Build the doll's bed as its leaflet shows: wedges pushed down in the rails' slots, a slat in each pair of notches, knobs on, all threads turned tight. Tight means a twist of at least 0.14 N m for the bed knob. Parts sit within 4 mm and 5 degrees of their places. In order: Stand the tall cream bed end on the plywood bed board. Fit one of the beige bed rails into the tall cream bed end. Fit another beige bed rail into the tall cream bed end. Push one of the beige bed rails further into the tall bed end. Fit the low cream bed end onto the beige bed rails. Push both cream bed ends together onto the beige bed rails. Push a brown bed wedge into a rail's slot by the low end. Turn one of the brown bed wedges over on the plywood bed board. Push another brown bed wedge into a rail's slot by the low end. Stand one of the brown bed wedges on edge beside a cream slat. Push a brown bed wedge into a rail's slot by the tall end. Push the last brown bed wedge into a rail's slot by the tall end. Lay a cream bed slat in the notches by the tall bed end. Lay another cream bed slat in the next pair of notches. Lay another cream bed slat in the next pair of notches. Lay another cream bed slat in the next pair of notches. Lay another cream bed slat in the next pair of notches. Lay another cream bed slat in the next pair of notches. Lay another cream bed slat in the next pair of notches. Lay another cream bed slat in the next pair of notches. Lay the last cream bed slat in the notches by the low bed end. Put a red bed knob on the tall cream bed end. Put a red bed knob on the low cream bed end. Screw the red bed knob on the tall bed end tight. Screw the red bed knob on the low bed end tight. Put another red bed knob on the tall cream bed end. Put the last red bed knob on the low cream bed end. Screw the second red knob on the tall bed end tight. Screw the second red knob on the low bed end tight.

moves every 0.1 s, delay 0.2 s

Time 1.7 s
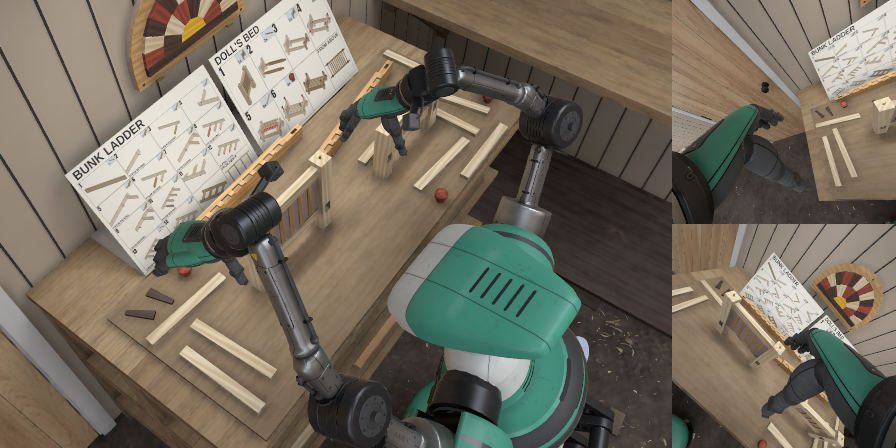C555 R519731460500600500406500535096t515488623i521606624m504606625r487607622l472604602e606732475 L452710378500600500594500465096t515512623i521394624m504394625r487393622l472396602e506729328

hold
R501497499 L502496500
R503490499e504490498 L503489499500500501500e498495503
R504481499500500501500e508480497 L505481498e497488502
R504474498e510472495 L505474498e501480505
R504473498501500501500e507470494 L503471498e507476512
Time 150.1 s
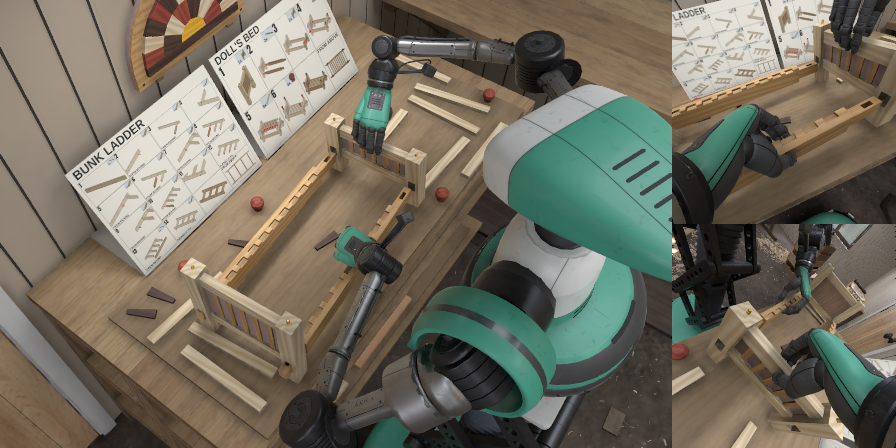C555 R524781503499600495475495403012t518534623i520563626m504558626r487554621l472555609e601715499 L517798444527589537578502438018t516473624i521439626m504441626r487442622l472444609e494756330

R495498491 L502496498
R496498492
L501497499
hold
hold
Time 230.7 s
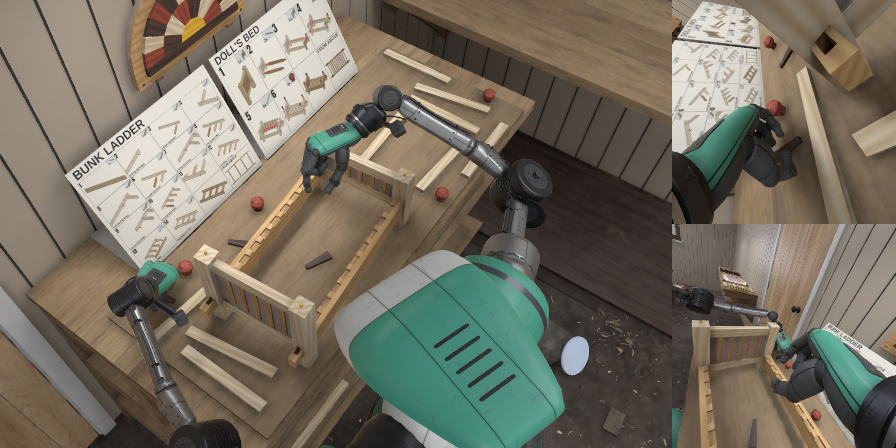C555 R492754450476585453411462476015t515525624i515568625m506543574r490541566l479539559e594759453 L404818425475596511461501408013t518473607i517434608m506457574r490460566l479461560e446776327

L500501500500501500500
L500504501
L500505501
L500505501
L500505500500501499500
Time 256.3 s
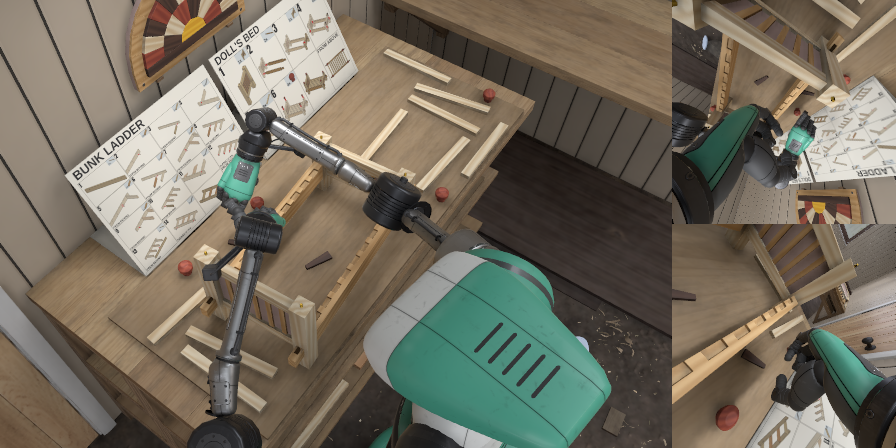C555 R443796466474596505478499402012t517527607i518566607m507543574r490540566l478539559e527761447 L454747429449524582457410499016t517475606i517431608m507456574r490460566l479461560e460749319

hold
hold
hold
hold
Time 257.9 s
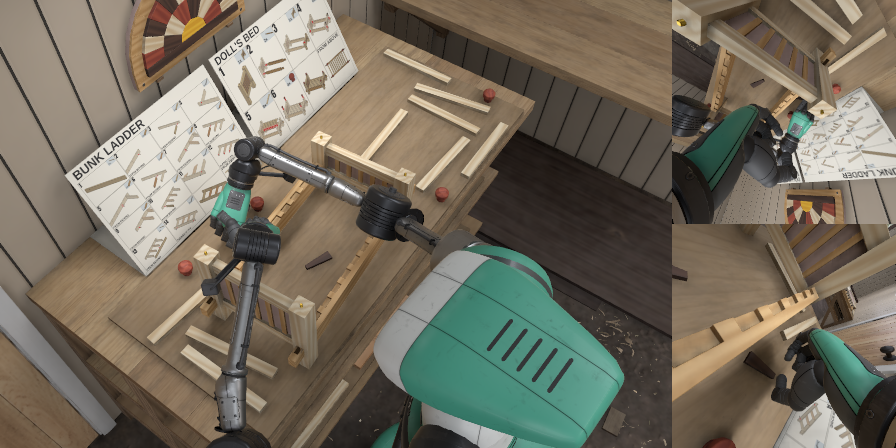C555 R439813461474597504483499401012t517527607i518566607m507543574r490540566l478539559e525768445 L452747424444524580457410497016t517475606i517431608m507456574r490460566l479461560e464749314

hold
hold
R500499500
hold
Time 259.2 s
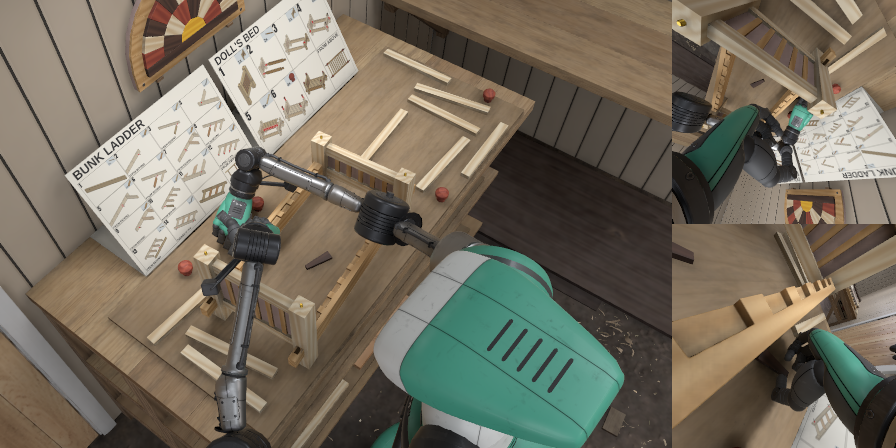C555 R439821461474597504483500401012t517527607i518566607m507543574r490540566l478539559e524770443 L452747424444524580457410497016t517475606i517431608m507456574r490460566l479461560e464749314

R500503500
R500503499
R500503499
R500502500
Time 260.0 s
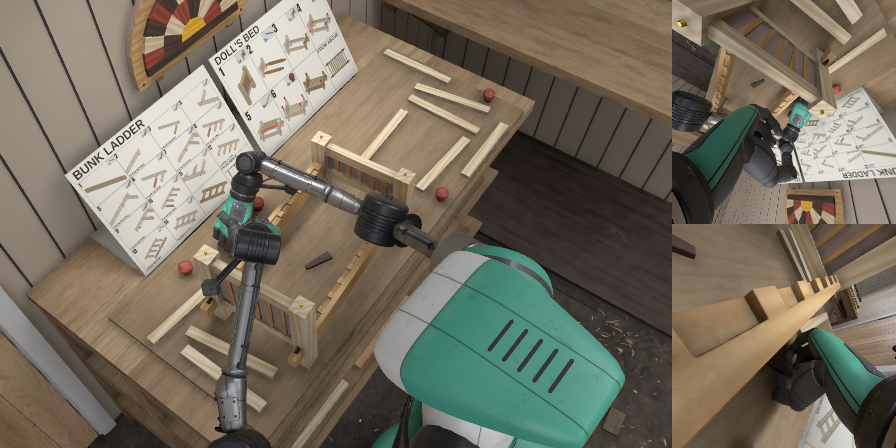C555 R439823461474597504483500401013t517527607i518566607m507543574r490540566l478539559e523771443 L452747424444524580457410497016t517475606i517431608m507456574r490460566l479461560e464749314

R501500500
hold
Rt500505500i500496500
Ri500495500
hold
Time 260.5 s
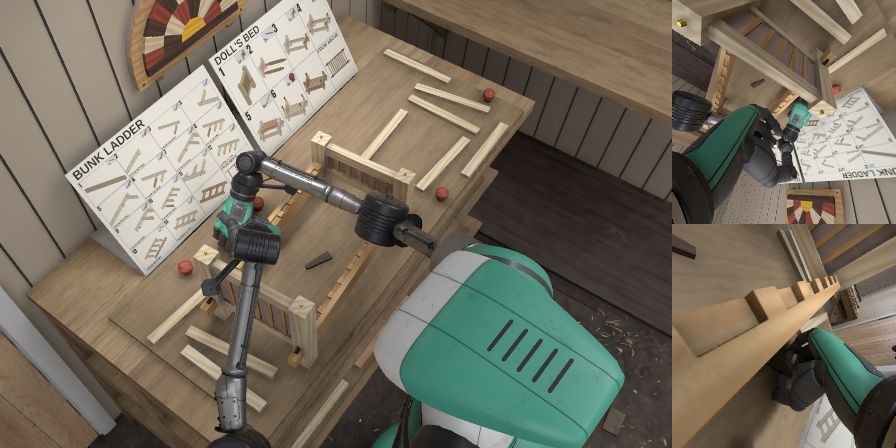C555 R439823461474596504483500401012t517527607i518566608m507543574r490540566l478539559e524771443 L452747424444524580457410497016t517475606i517431608m507456574r490460566l479461560e464749314

Rt500502500i500495500
Ri500495500
Rt500502500
Rt500498500i500499500
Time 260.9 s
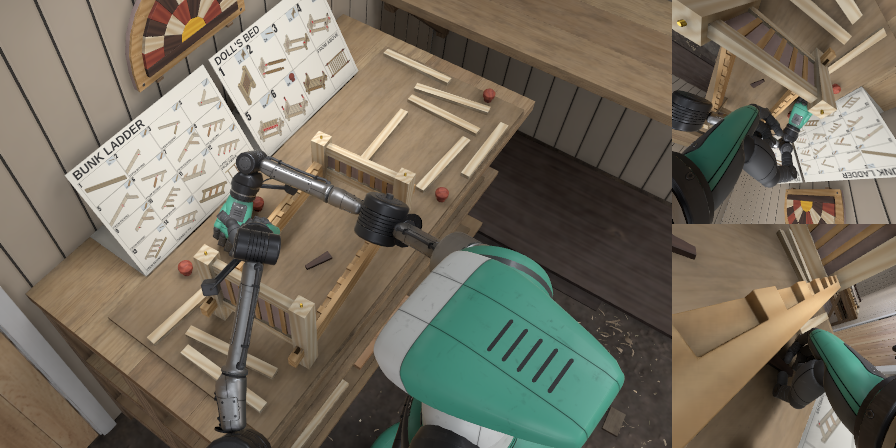C555 R439823461474597504483500401005t517532607i518561608m507543574r490540566l478539559e524771443 L452747424444524580457410497016t517475606i517431608m507456574r490460566l479461560e464749314

Rt500501498i500498499m500500499r500500498l501500499
R500501500t501502498i501497498m500500497r500500497l501500497
R500501500t501504498
Ri501497499m500500497r500500497
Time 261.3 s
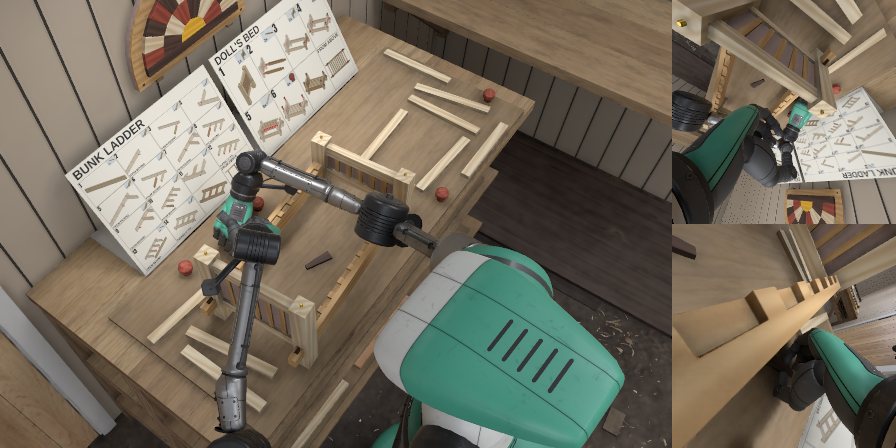C555 R439823461474597504483500401004t517532606i518559608m507543573r490540565l479539559e524771443 L452747424444524580457410497016t517475606i517431608m507456574r490460566l479461560e464749314

Rt500503499m500500497r500500497l501500497
R500501500m500500497
Ri500496499m500500497r500500497
Rm500500497l500501498
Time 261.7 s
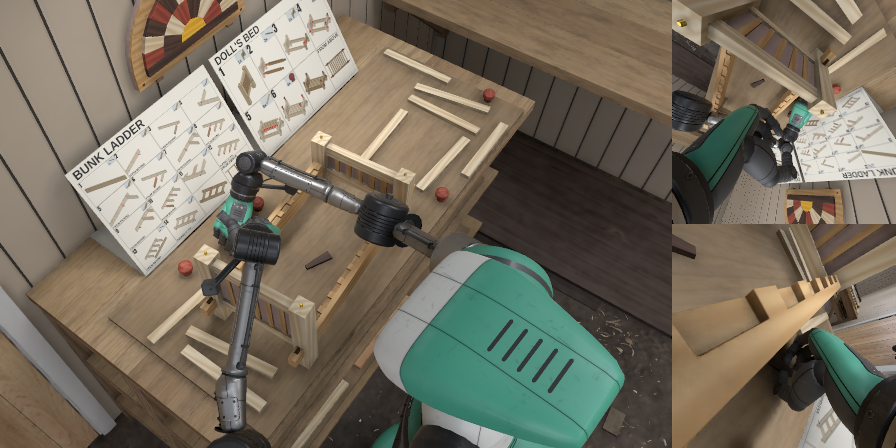C555 R439823461474597504483500401003t518533606i519559607m507543569r490540562l479539555e524771443 L452747424444524580457410497016t517475606i517431608m507456574r490460566l479461560e464749314

hold
Rm500501498r500501498
hold
Rm500501499r500501499l500501499
Li500500501
Rr499501499 Lt501504507i499494509
Lt501516516i497481516
Lt500528517i498469514
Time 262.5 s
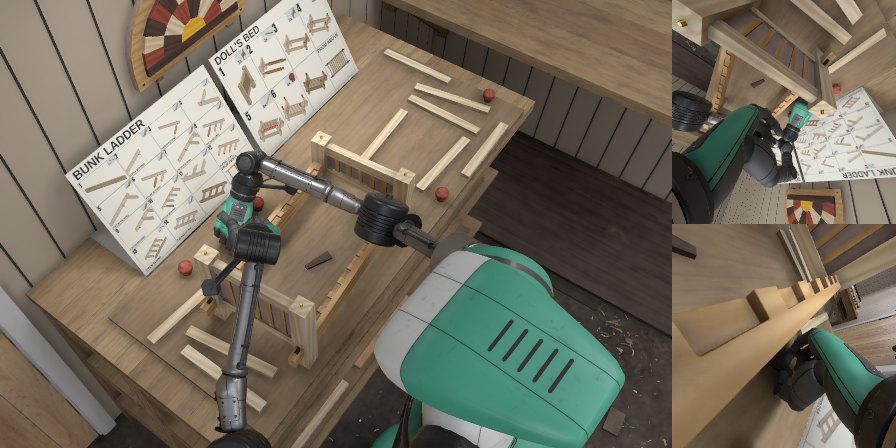C555 R439823461474597504483500401003t518534606i518558607m507544565r490541558l479541552e524771443 L452747424444524580457410497016t517475607i517431609m507456574r490460566l479461560e464749314

Lt500531510i500474507
Lt498522502
Lt498510499i501493499
Lt498504499
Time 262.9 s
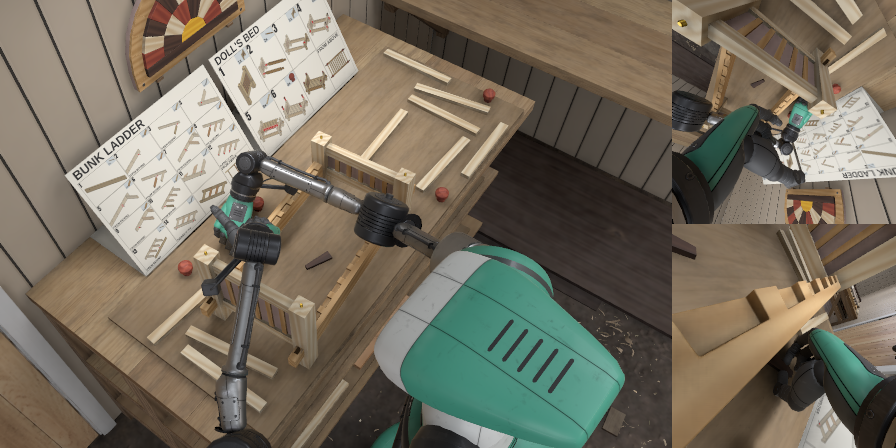C555 R439823461474597504483500401003t518534606i518558607m507544565r490541558l479541552e524771443 L452747424444524580457410497062t517505625i515399625m507456574r490460566l479461560e464749314

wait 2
R500486500499501500500 L503498499502497493500t500496501i500504501
R500470500499503501500 L507496498504494486500t500490501i500509501
R500454500499509503500 L511494497506491481500t500486501i500511501
R501447500498514503500t500503499i501496498r500501500 L513493496508490478500t500487500i500513500
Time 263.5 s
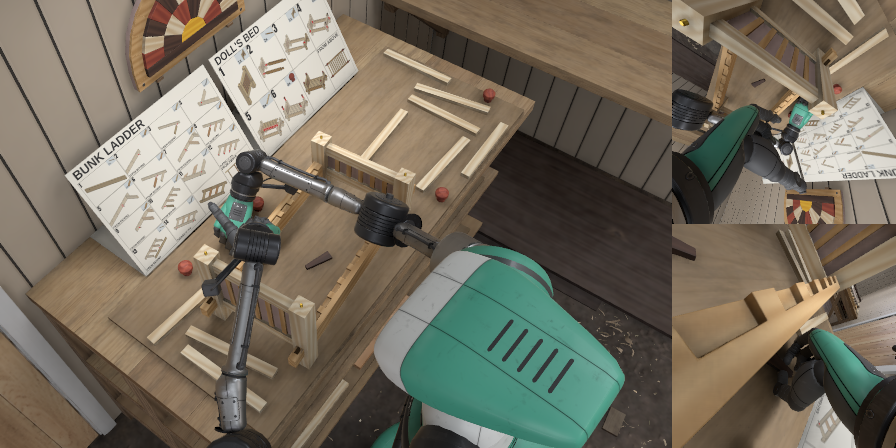C555 R439821461474597504483499402003t518534606i518558608m507544565r490541558l479541552e524770443 L452747424444525579454411495070t515511623i515395624m507456574r490460566l479461560e464749314

R502443500496517504500 L514493496509489476500t500489500i500514500
R501444500494517504500i501496498 L512493496508489475500t500488500i500513500
R500444500493517504500t500504498 L511493496508489475500t500486500i500514500
R500444500492517504500i500497499e512489510 L512493496508489475500t500488500i500513500
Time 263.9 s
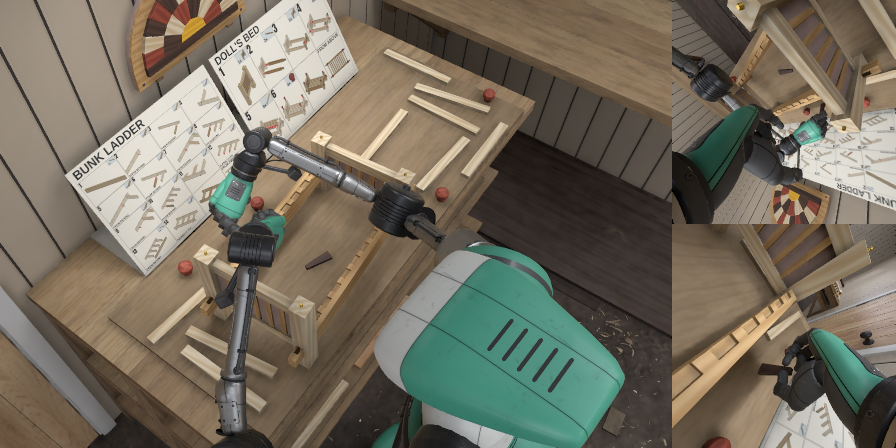C555 R440799461471596506465495406002t518534606i519557607m507544565r490542558l479541552e533771450 L457745422442535574431432478046t516495624i515412625m507456574r490460566l479461560e464753314

R501444501491517503500t500502499i500498500m500500501r500500501l500500501 L512493496508489476500t500490500i500512500e498509492
R501443501489516503500m500500502l500500502 L512493496508489476500t500492500i500504500e496505488
R501444501487515502500i500498499r500500502 L511493495509489475500t500498500i500504500e495503485
R502445499486514500500t500503499i500497498m500500502 L511493495509489475500t500497500e496505485
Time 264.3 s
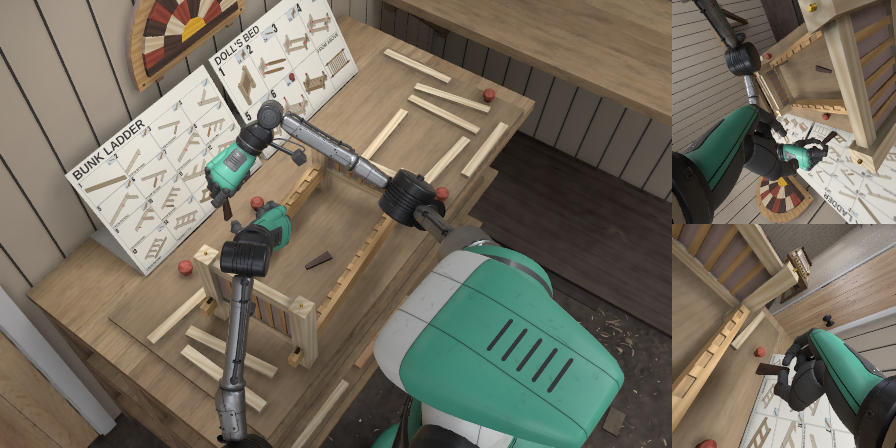C555 R440776461467594503443483419001t518534606i519557608m507544565r490542558l478541552e538767454 L462743421446547570416465459024t516481625i515428625m507456574r490460566l479461560e464758313

R512451492483514499500 L511493496508489475500i500502500e496504484
R523461484480514498500 L512494496508489475500t500493499i500506499m500500497r500500498l500500498e497504484
R534479477480512496500 L512494495508489476500t500499500i500501500m499500500r500500499l501500500e498509486
R540494470481510495500i500499501l501499501 L512493495508489476500t500495499i500504499m500500499l500500499
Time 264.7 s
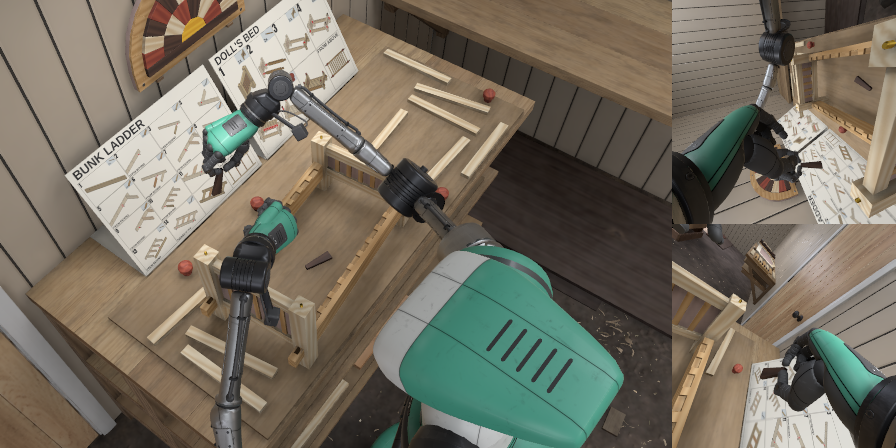C555 R442752459466594490428468439000t517535606i519556607m507544567r490542560l478541554e538761456 L467740419454557568418502443018t516477625i516431625m507456574r490460566l479461560e462759307

R539507470483508495500t500500501i500500502m499499507r500498506l501498506 L511494496508489476500t499501500i499498500m500500502r500500501l500500501
R523507481489504497500t500503501i500497501 L506496497506493484500m500500501
R508504493496501498500t500504501r500499505l500499504 L502499499i500497501
L499500500i500499501
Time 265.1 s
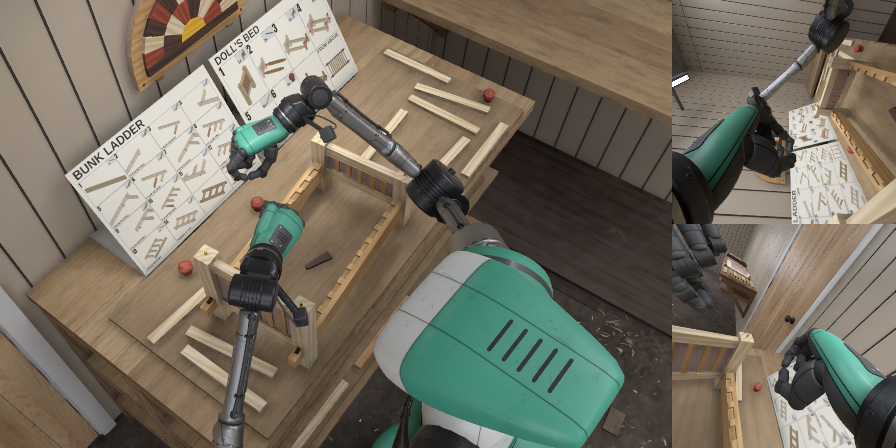C555 R458748447469590470417459462000t518537605i519554607m507544569r490541561l479540556e555768461 L473738417465563569436537433012t515472624i515434625m506456573r490460565l479461559e462764302

Rt500504500 Lt500501500
Rt500501499i500497499m500501500
Rt500502498m500500498r500500498l501501498
R504497500501498500500t500501498l501500498
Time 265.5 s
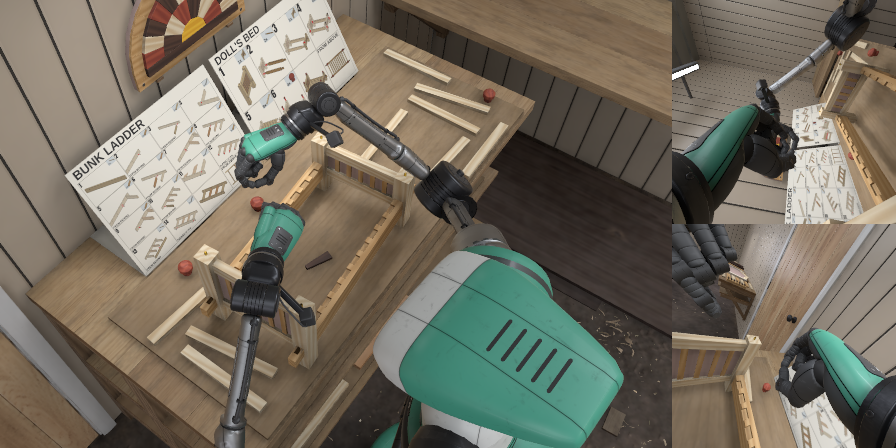C555 R459749446470590468416459464000t518540607i519552608m506543574r490540566l478539560e557769461 L473737417467564570439542433015t515474624i515432626m506456574r490460566l478461560e462766302

R513491500503491500500t500497499i500503499m500500499
R522488500505483501500t500491501i499511500m500500501r500500501l500500501
R526493500507477501500t500488501i498514500m500500502r500500502
R526503500508473500500t500490502
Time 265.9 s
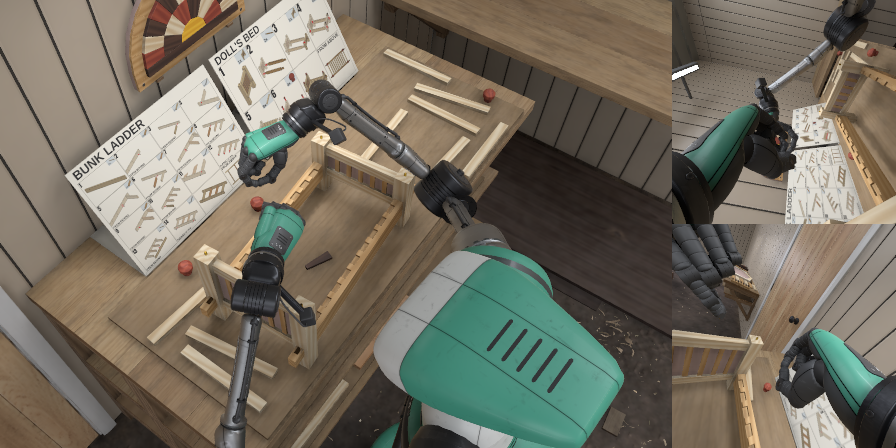C555 R462747446472590468418460459000t517539606i519552608m506543572r490540564l479539558e557768461 L473737417467564570439542433016t515475624i515432626m506456574r490460566l478461560e462766302

R522515500509472500500t500495501i499506500
R518527499509471501500t500498500
R514538499509471501500e498502499
R512545499509471500500t500500499e504497502
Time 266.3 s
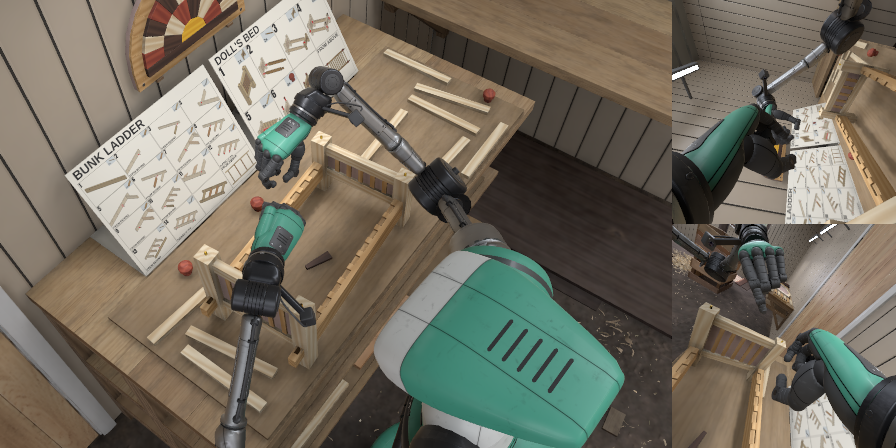C555 R473748446482594470440465428011t517528607i517566608m506543574r490540566l479539559e553766461 L474737417467564570439542433016t515475624i515432626m506456574r490460566l478461560e462766302

R511548499509471500500e505493503
R510550499509472500500e503492503
R509551499509472501500e501494502
R509551499509472501500e498498500
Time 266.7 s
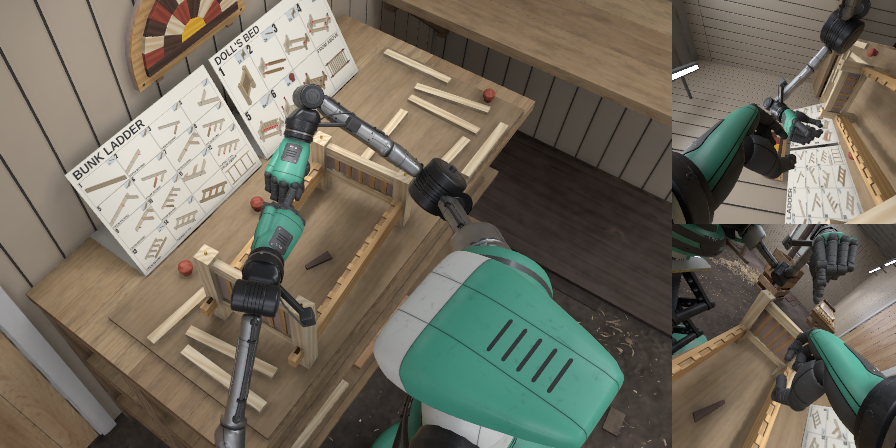C555 R479767446492597477477476406012t517528607i517566608m506543574r490540566l479539559e554766461 L473737417467564569439542433016t515475624i515432626m506456574r490460566l478461560e462766302

R509550499509471501500e496499499
R509549499508472501500e496497500
R510548499508474501500e497497500
R509545499507477501500e497501499
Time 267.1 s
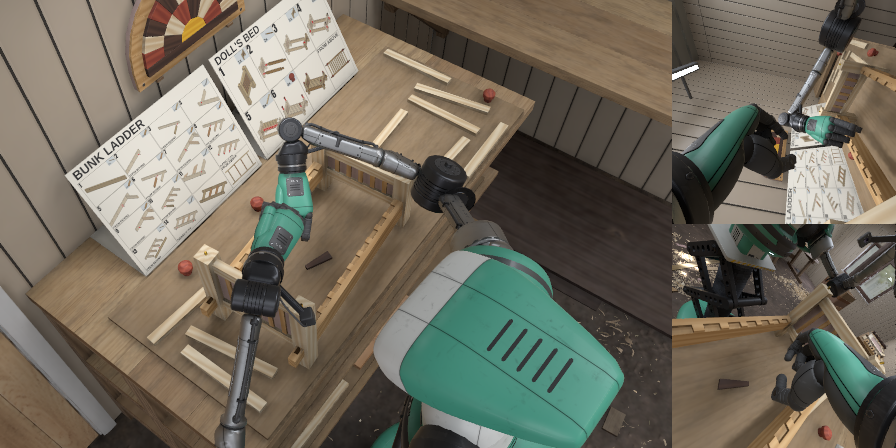C555 R483789446498599488519489402012t517528606i517566608m506543574r490540566l479539559e554765461 L473737417467564570439542433016t515475624i515432626m506456574r490460566l478461560e462766302

R506540499506482501500e497505498
R504536499504489500500
R502528499502494500500
R501521500
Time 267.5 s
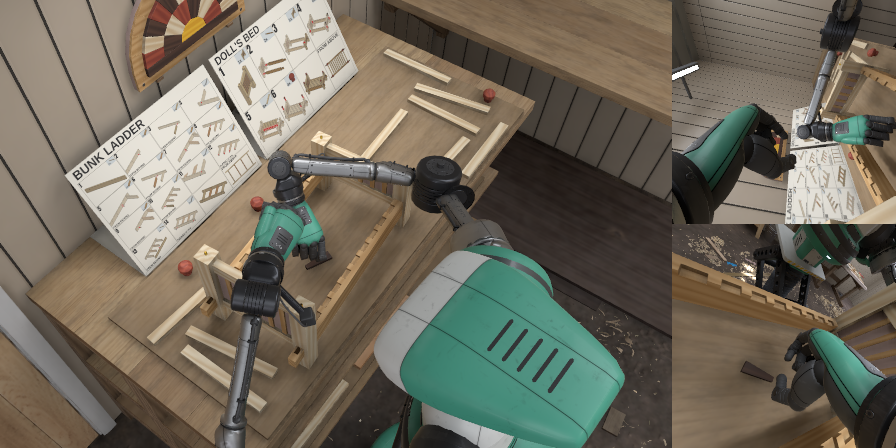C555 R486809446500600498550498414012t517528606i517566608m506543574r490540566l479539559e552765461 L474737417467564570439542433016t515475624i515432626m506456574r490460566l478461560e462766302

R500511500
hold
hold
hold
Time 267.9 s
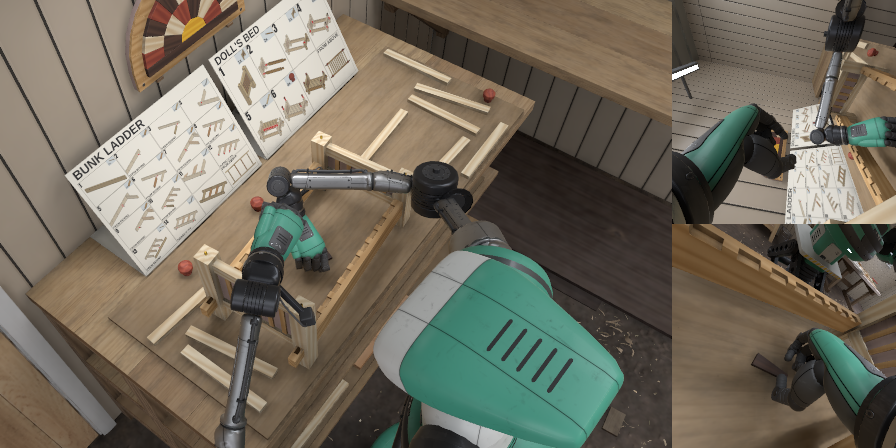C555 R487818446500600500555500417012t517528606i517566608m506543574r490540566l479539559e552768460 L473737417467564569439542433016t515475624i515432626m506456574r490460566l478461560e462766302

hold
R500500500
R500502500
R500505500
R500506500
R499505500
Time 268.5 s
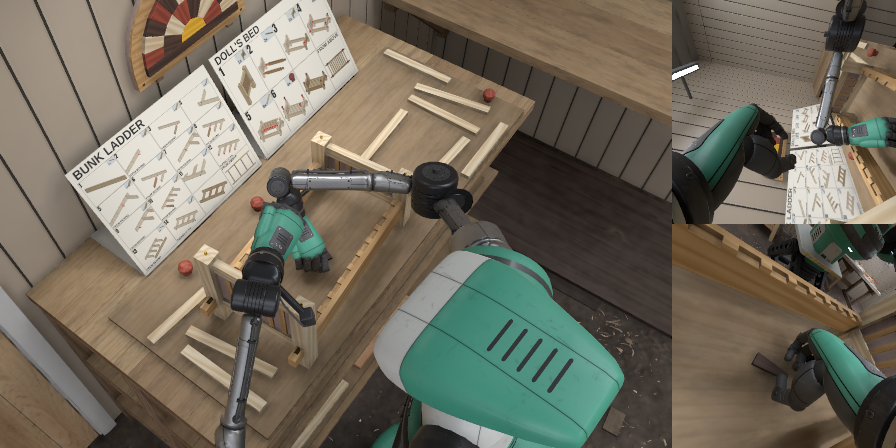C555 R487819446500600500555500416012t517528606i517566608m506543574r490540566l479539559e552768460 L473737417467564570439542433016t515475624i515432626m506456574r490460566l478461560e462766302

R499505500
R499505499
R500504499
R500503500
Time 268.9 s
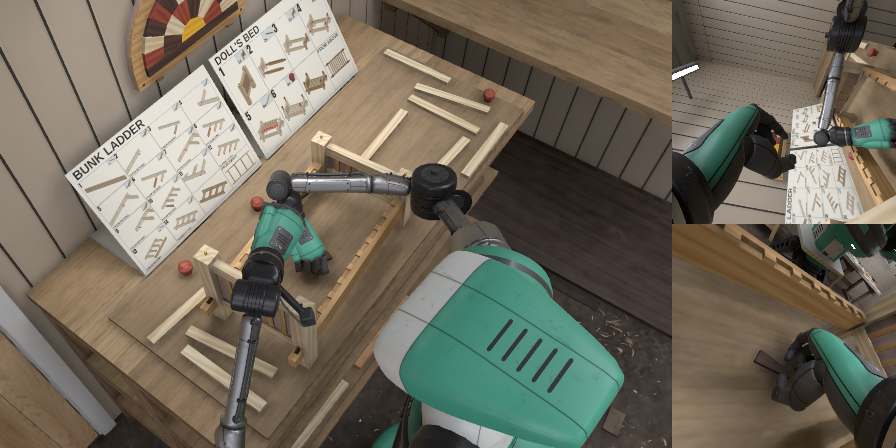C555 R486821446500600500555500416012t517528606i517566608m506543574r490540566l479539559e552769460 L473737417467564570439542433016t515475624i515432626m506456574r490460566l478461560e462766302

R501503500
R501503500
R500503500
R500503500
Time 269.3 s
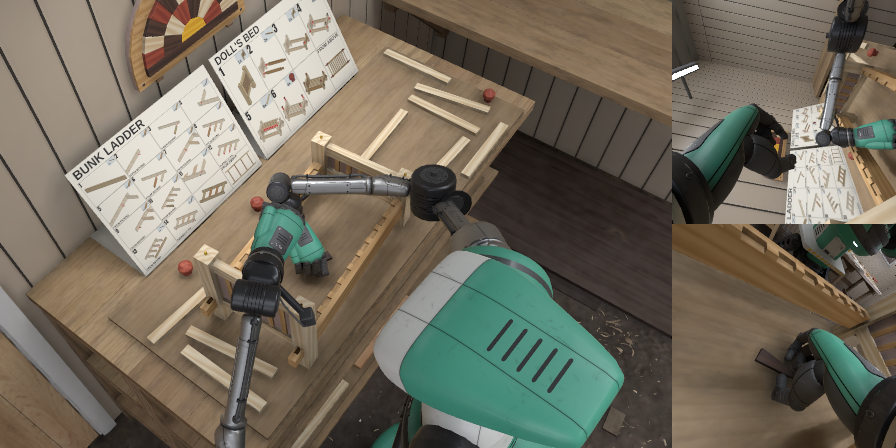C555 R486823446500600500555500416012t517528606i517566608m506543574r490540566l479539559e551770459 L473737417467564570439542433016t515475624i515432626m506456574r490460566l478461560e462766302

R500500500
hold
hold
hold
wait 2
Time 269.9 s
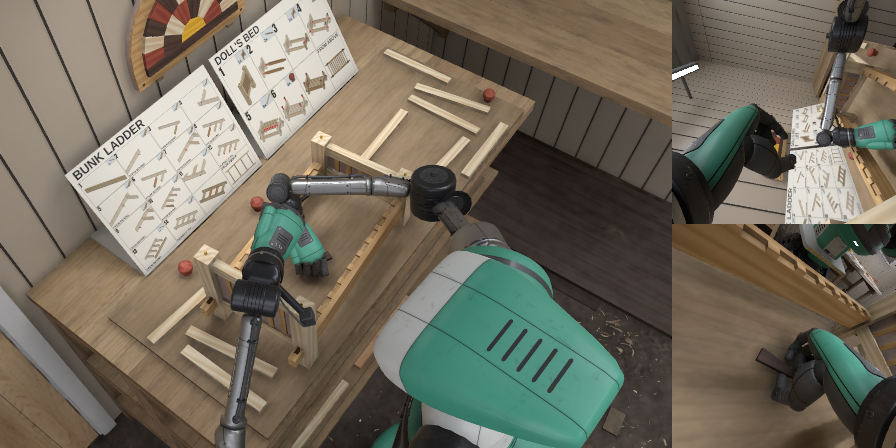C555 R486823446500600500555500416012t517528606i517566607m506543574r490540566l479539559e551770459 L473737417467564570439542433016t515475624i515432626m506456574r490460566l478461560e462766302

Rt500502500i500499501
Rt500505500i500495500
hold
R500500500i500495500
Ri500495500
Rt500501500
Rt500502500i500495500
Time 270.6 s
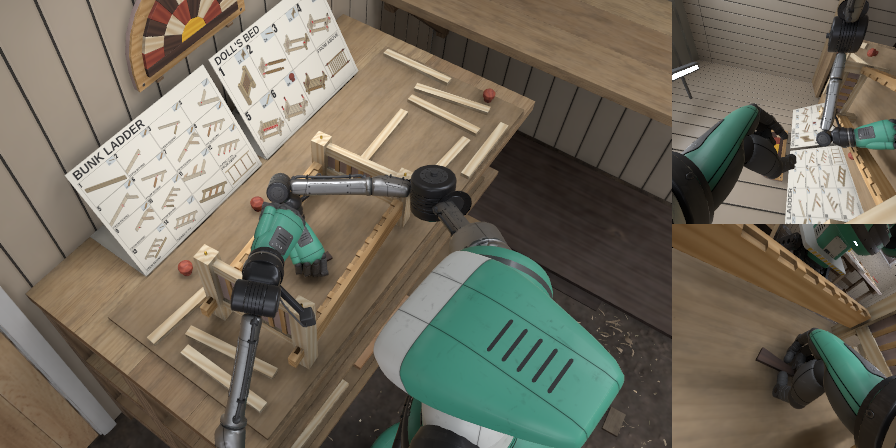C555 R486823446500600500555500416005t517532606i518562608m506543574r490540566l479539559e551770459 L473737417467564570439542433016t515475624i515432626m506456574r490460566l478461560e462766302

Rt500499499i500499499
Rt501502498i501497498m500501498r500500498l500500498
Rm500500497r500500497
R500501500t501504499i501497499m500500497l501500497
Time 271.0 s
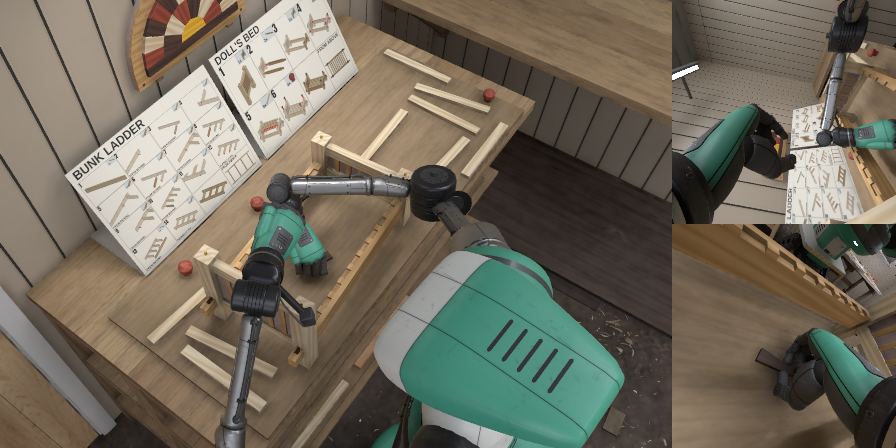C555 R486823446500600500555500416003t517533607i518559608m506543574r490540566l479539559e551770459 L474737417467564570439542433016t515475624i515432626m506456574r490460566l478461560e462766302

Rt500503499i500496499m500500497r500500497
Rm500500497r500500497l501501498
R500501500m500500497l500500498
Rm500500497r500500497l500500498
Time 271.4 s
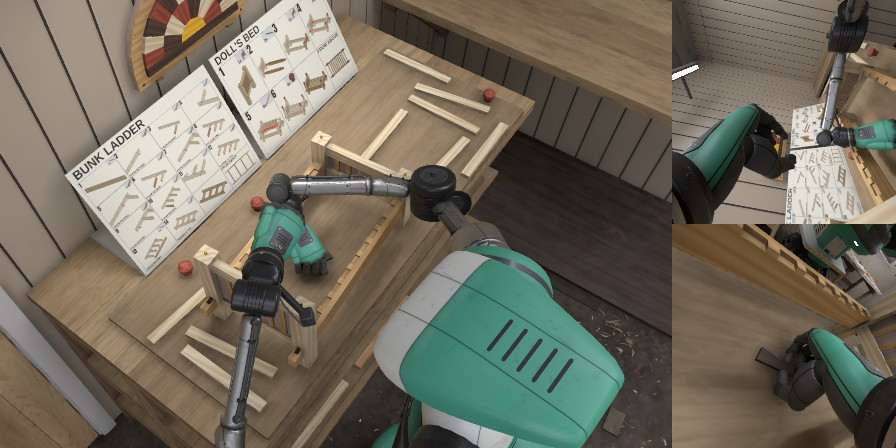C555 R486823446500600500555500416003t518533606i519558607m506543570r490540563l479539556e551770459 L473737417467564570439542433016t515475624i515432626m506456574r490460566l478461560e462766302

hold
Rm500500497r500501498l500501498
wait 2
R500487499500503499500m500501499r500501499l500501499 L503498499502497494500
R498472498500507499500 L506496498504494487500
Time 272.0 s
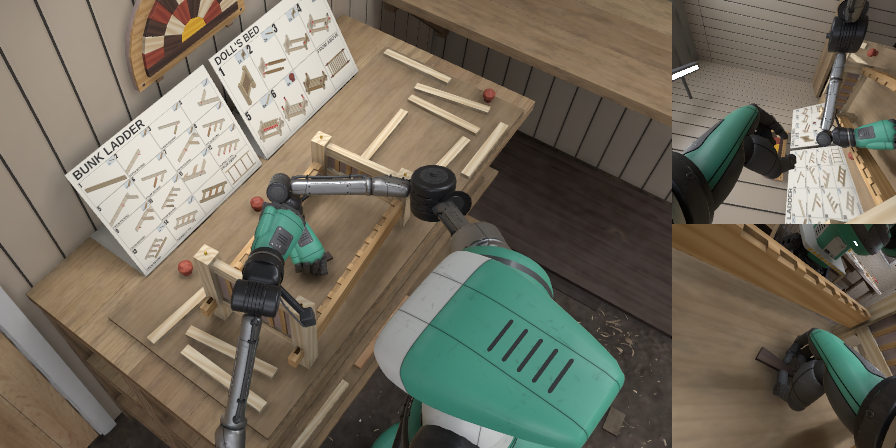C555 R486823446500600500555500416002t518534606i518558607m506543565r490541559l478540553e551770459 L474737417467564570439542433016t515475624i515432626m506456574r490460566l478461560e462766302

R496464497500515500500 L509495496506492482500
R494464495500523501500 L511495495507490479500
R493465494499528500500 L511496497507490478500
R492467494497529499500 L509499501507491480500
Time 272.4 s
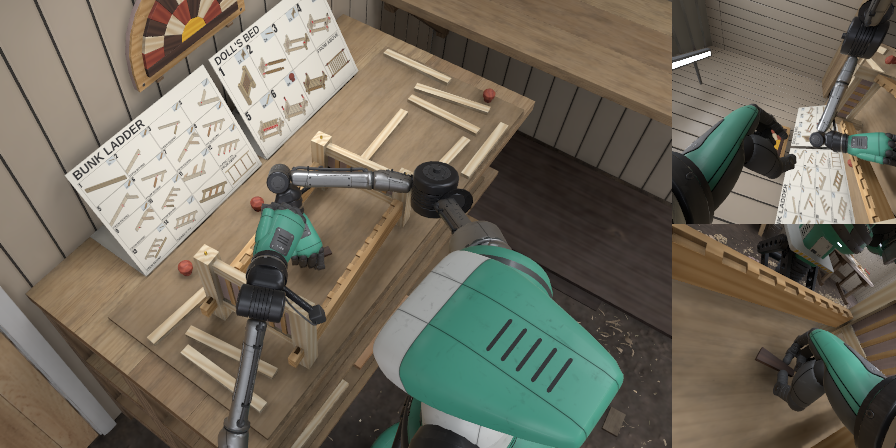C555 R485814445500600500545499411003t518534606i518558608m506544564r490541558l478541552e553767460 L476736416472565571452554431016t515475624i515432626m506456574r490460566l478461560e463769301

R492469495495529499500 L504508510505493485500e506514505
R493470495493528498500e515489505 L500514517503496491500e503506504
R493470496491527497500 L498516519501498496500e502502504
R492469496490527497500 L498514515e500499502
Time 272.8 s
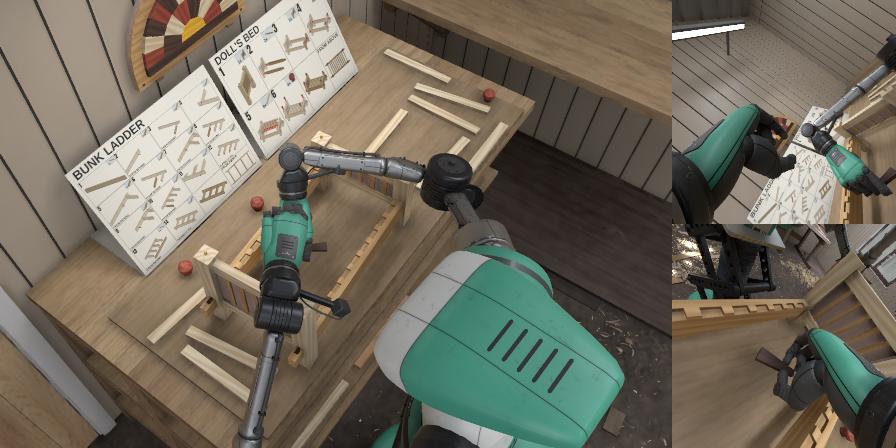C555 R482800443500600496504496400003t518534606i518558608m506544564r490541558l478541552e559764463 L480736417481565574479571433016t515475624i515432626m506456574r490460566l478461560e466777302

R492469496489527496500 L499508508e499498500
R493469496488526496500 L499502502e499499499
R493469496486525496500 Le500499499
R493470496485524496500
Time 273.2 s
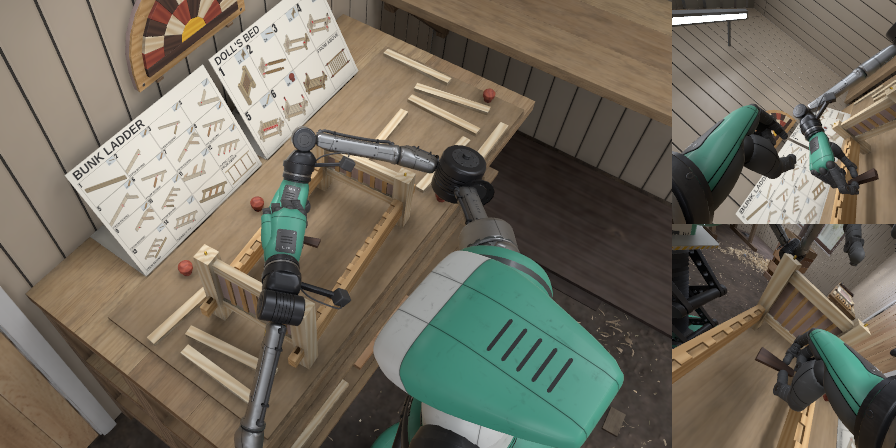C555 R479787440501598481464483408003t518534606i518558608m506544564r490541558l478541552e565760464 L479742423482565574483572433016t515475624i515432626m506456574r490460566l478461560e466777304

R493471497484524495500 L500500500
R494472497483523495500
R494472497482521496500
R495474497483518496500
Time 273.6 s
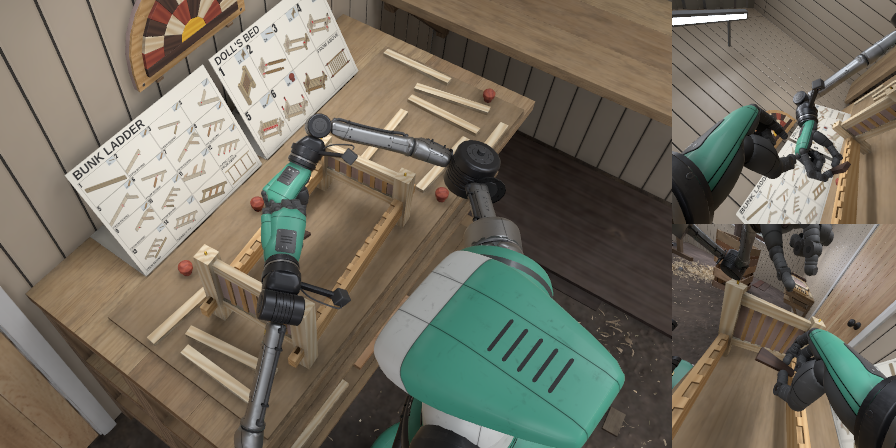C555 R476773438498592461433470433003t518534606i518558608m506544564r490541558l478541552e571757465 L479742423482564574483572433016t515475624i515432626m506456574r490460566l478461560e466776303

R495477497484516497500
R496481498486514497500
R497485498489511497500
R498488498492508498500
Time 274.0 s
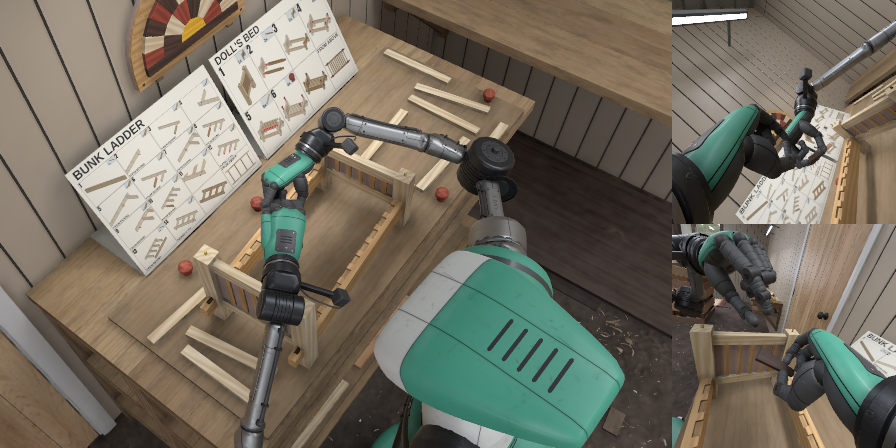C555 R473762436489580441416461463003t518534606i518558608m506544564r490541558l478541552e578755465 L479742423482565574483572433016t515475624i515432626m506456574r490460566l478461560e466776303

R499493499495505499500
hold
hold
hold
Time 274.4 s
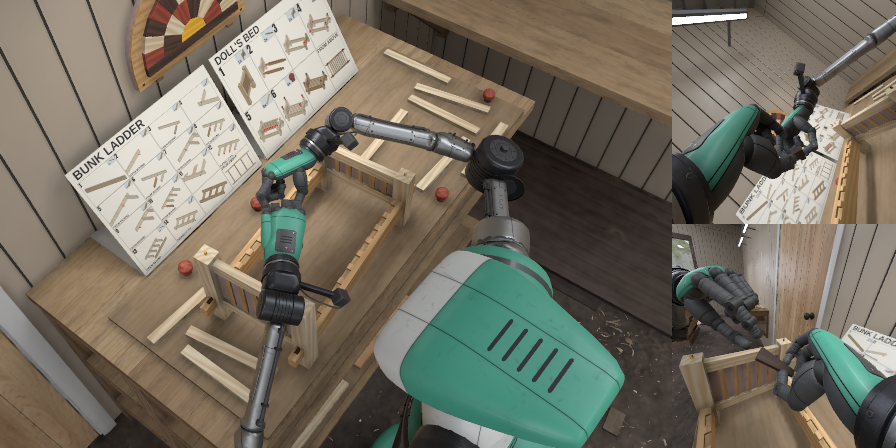C555 R472756435484572433410461479003t518534606i518558608m506544564r490541558l478541552e581753464 L479742423482565574483572433016t515475624i515432626m506456574r490460566l478461560e466776303

hold
L499502502501500499500t500496501i500506500
R500499499 L498505504502500499500
L497509508503500498500t500495500i500506500
L496512511503500498500t500494500i500507500
